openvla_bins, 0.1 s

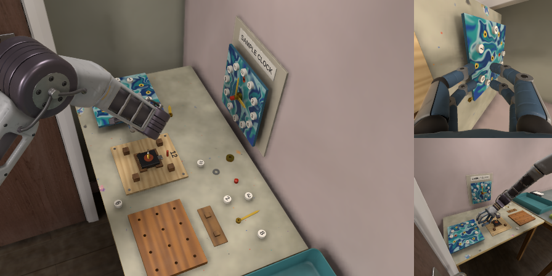R -233 -85 1202, -36 -17 92, -16 -96 -24, 25, tips 18 -21 146, 18 20 146, -18 20 146, -18 -20 146. Base. Camera 1723, 7 -68 -73

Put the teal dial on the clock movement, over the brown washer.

128 128 128 128 128 128 53 128 128 128 128 128 128 128 128 128 128 128 128 128 128 128
